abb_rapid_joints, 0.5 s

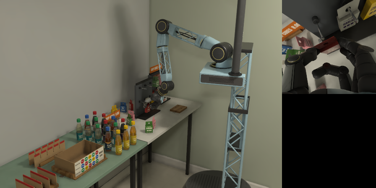R joints 15 68 13 128 15 -57 107, 629 -46 912, 61 -16 -77, -59 -74 -32, 57, tips 0 -36 175, 30 31 178, 0 44 178, -30 -25 119. Torso joints 784. Base. Camera -190 2467 1901, 32 -90 -31, -94 -33 0
MoveAbsJ [14.8,68.1,13.4,128.3,15.1,-57.1,107.4], vmax, fine, tool0;
g_MoveTo 56.6;
Set_thumb [0.0,-36.0,175.4];
Set_index [30.3,31.4,178.3];
Set_middle [0.0,43.9,178.3];
Set_ring [-30.3,-25.5,119.4];
Set_torso [783.9];
Set_base [0.0,0.0,0.0];

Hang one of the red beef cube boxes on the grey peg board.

MoveAbsJ [14.1,68.3,13.1,124.8,16.5,-55.3,106.0], vmax, fine, tool0;
g_MoveTo 42.1;
Set_thumb [0.0,-29.4,173.8];
Set_index [30.3,21.3,175.7];
Set_middle [0.0,44.2,178.3];
Set_ring [-30.3,-25.6,119.2];
Set_base [-0.1,0.0,0.0];
